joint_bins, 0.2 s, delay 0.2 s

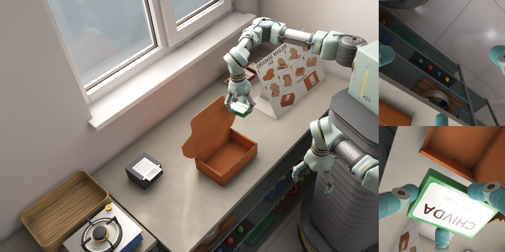R joints 94 62 -86 104 138 -117 154, 456 -343 248, -5 7 -100, 32 -94 -9, 61, tips 0 -37 146, 34 20 146, -34 20 146. L joints 95 28 -91 117 128 -108 34, 415 84 223, 0 0 -100, -1 100 0, 113, tips 0 65 147, 56 -32 146, -56 -32 146. Torso joints 373. Base. Camera 1010 659 1291, -21 -68 -70, -90 41 -13

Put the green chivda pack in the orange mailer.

117 107 128 100 108 135 116 83 128 128 128 128 128 128 128 128 128 128 128 128 128 128 128 128 203 128 128 128 128 128 128 128 128 128 128 128 128 128
